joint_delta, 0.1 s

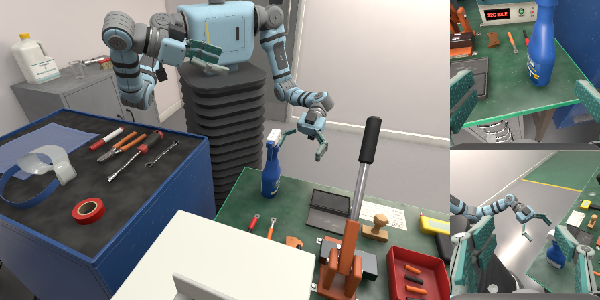R joints 53 29 96 104 -105 -22, 422 -145 407, 6 92 -39, 98 -14 -17, 79. L joints 12 10 92 66 -67 -62, 483 87 103, 50 -77 -39, -84 -55 -1, 120. Torso joints 368. Camera 1024 -350 580, -78 27 -57, 36 93 -5

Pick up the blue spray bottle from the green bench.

R530395466461487448500 L506505422618495377500
